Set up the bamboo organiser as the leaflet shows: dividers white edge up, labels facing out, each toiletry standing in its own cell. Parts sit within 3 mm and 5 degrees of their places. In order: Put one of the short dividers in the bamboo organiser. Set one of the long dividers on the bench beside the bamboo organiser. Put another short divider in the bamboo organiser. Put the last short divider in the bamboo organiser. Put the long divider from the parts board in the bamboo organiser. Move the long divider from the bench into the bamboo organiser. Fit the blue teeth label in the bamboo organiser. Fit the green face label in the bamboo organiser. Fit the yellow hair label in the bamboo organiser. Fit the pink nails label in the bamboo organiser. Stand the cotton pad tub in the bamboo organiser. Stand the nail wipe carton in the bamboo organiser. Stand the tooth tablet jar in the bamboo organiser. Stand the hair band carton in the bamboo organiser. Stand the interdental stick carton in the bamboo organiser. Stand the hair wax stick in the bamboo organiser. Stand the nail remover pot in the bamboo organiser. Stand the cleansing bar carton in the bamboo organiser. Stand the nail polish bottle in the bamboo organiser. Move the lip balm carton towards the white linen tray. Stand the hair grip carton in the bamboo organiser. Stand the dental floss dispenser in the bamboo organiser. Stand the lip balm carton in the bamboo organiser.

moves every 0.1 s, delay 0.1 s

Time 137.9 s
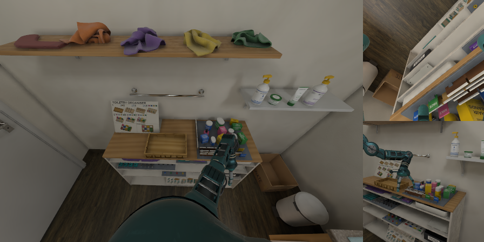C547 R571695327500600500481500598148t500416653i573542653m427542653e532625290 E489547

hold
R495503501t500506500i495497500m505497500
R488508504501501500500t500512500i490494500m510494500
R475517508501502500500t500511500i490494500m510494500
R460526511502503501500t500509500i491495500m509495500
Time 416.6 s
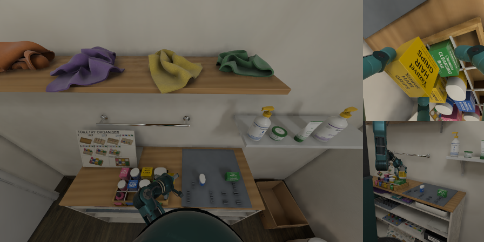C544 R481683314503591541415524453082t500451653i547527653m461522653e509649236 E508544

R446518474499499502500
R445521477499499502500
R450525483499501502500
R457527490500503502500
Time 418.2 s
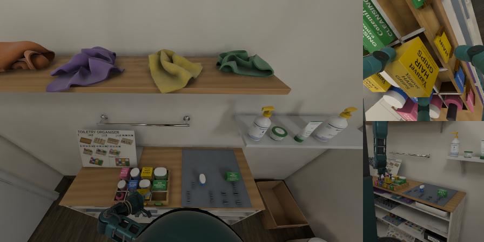C544 R445703301501591541413521455082t500451653i547527653m461522653e491648246 E508544

R499524501500501500500
R500524500
R500518500
R500510500
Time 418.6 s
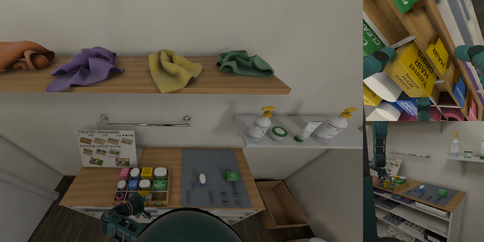C544 R445711301502591541412521457082t500451653i547527653m461522653e488647247 E508544

R500505500
hold
R500501499499500500500
hold
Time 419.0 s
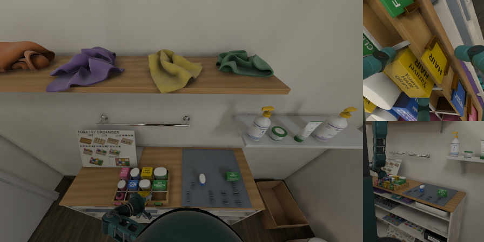C544 R444715301501591542412521457082t500451653i547527653m462522653e487647248 E508544

hold
Rt500501500m501500500
hold
hold
hold
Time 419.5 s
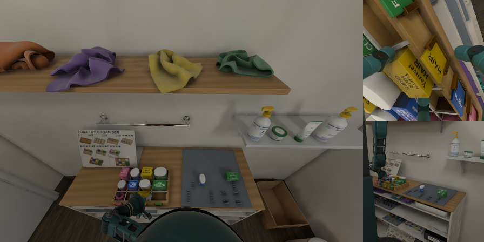C544 R444715301501591541412521457084t500450653i547527653m461523653e487647248 E508544

hold
Rt500496500m497502500
hold
Rt500496500
R500501501t500496500m497502500
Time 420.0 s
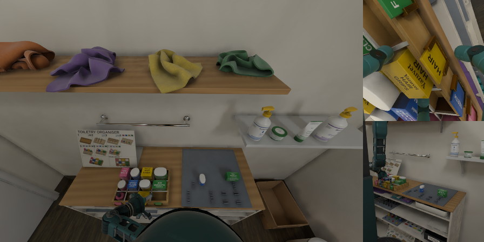C544 R444715301502591541412521457088t500446653i547527653m458524653e487647247 E508544

Rt500496500
hold
hold
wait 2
R500485500
